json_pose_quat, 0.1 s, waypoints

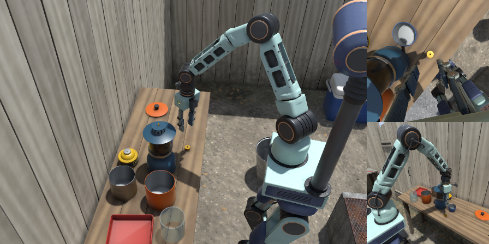R 475 -128 171, 3 -1 -100, -51 -86 0, 46. Base. Camera 147 981 1236, 22 -71 -67, -96 -29 -1
{"arm": {"position": [0.475, -0.128, 0.171], "rotation": [0.003, 0.964, -0.265, 0.015], "gripper": 0.046}, "base": [0.000, 0.000, 0.000]}

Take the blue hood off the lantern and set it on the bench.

{"arm": {"position": [0.483, -0.115, 0.248], "rotation": [0.000, 0.962, -0.272, 0.002], "gripper": 0.082}}
